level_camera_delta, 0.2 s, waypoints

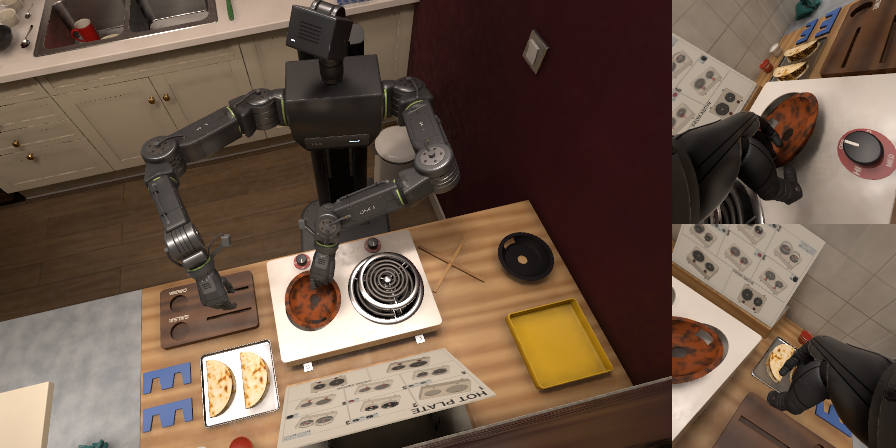R -314 968 353, 18 97 13, 24 9 -97, 14, tips 13 21 104, 13 58 105, 5 37 63, -8 34 56, -18 33 50. L -104 1076 449, 3 100 6, 29 -7 95, 18, tips 13 -17 90, 14 -59 91, 5 -36 62, -8 -34 55, -18 -33 49. Base. Camera 2030, -5 87 50, 100 6 0

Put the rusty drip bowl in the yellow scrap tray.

R500500500500500500499t500500500i500500500m500500500r500500500l501500499 L500500499500500500501t500500500i499497500m500500500r500500501l500500501 B500500500
